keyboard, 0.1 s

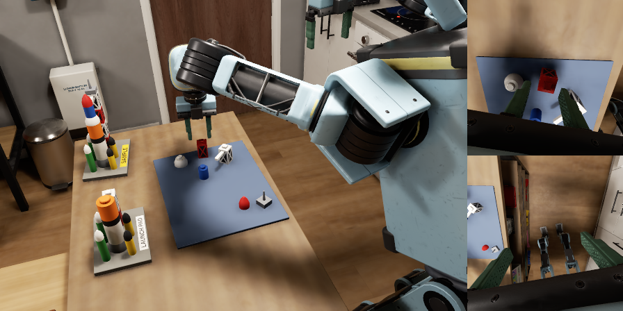R 229 424 1106, 0 100 0, 85 0 52, 110. L -142 682 1063, -1 100 0, 99 1 11, 46. Base. Camera 768, -3 58 81, 100 6 0

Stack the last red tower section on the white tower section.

L> f12 s1
